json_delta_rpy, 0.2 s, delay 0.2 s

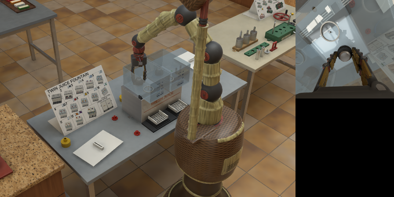R 545 68 231, 0 0 -100, 51 86 0, 53. Base. Camera -985 1368 1616, 59 -53 -61, -66 -75 1

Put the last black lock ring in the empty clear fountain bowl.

{"arm": {"position": {"x": 0.3, "y": 0.7, "z": -0.3}, "rotation": {"roll": 0.0, "pitch": 0.0, "yaw": -0.1}, "grip": 0.51}}
